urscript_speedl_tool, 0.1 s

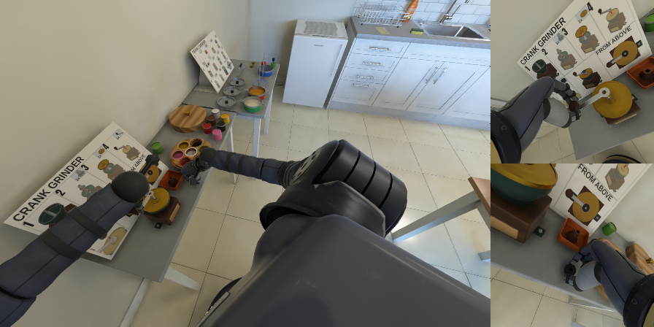R -237 713 460, 0 100 0, -95 0 33, 10, tips 15 30 124, 15 65 125, 7 45 63, -10 42 56, -22 42 51. L -348 544 249, 0 100 0, 97 0 -24, 16, tips 16 -30 124, 24 -61 125, 6 -63 125, -10 -43 56, -22 -42 51. Base. Camera 730, 0 78 62, 100 0 0

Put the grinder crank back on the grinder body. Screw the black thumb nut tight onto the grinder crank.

speedl(in_tool([0.000, 0.000, 0.000, 0.00, 0.00, 0.00]), a=5) # right
rq_move(255) # right
set_thumb([0.000, 0.000, 0.000]) # right
set_index([0.000, 0.000, 0.000]) # right
set_middle([0.000, 0.000, 0.000]) # right
set_ring([0.000, 0.000, 0.000]) # right
set_little([0.000, 0.000, 0.000]) # right
speedl(in_tool([0.002, 0.004, 0.027, 0.00, 0.00, -0.04]), a=5) # left
rq_move(250) # left
set_thumb([0.000, 0.000, 0.000]) # left
set_index([0.000, 0.000, 0.000]) # left
set_middle([0.000, 0.000, 0.000]) # left
set_ring([0.000, 0.000, 0.000]) # left
set_little([0.000, 0.000, 0.000]) # left
set_base([0.000, 0.000, 0.00])
